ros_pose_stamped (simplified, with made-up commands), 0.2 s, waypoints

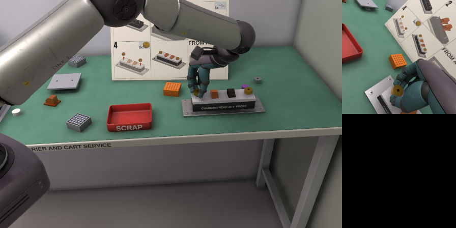R 620 -196 67, -9 8 -99, 50 87 3, 20, tips 15 28 125, 21 62 126, 4 63 126, -12 58 122, -28 60 110. Base. Camera -109 -539 572, 69 42 -59, 49 -87 -4
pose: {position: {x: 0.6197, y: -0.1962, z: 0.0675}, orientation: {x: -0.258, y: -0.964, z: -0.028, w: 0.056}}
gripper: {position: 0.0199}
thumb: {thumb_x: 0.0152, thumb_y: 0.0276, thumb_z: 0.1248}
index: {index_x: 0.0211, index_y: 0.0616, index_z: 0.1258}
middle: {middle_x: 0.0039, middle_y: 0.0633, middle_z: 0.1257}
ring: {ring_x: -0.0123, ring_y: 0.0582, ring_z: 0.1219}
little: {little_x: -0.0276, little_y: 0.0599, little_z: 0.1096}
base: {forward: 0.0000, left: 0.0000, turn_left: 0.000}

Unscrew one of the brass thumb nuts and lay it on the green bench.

pose: {position: {x: 0.6206, y: -0.1964, z: 0.0804}, orientation: {x: -0.187, y: -0.980, z: -0.024, w: 0.058}}
gripper: {position: 0.0024}
thumb: {thumb_x: 0.0162, thumb_y: 0.0402, thumb_z: 0.1212}
index: {index_x: 0.0212, index_y: 0.0558, index_z: 0.1234}
middle: {middle_x: 0.0039, middle_y: 0.0587, middle_z: 0.1236}
ring: {ring_x: -0.0123, ring_y: 0.0567, ring_z: 0.1218}
little: {little_x: -0.0276, little_y: 0.0587, little_z: 0.1096}
base: {forward: 0.0002, left: 0.0000, turn_left: 0.001}
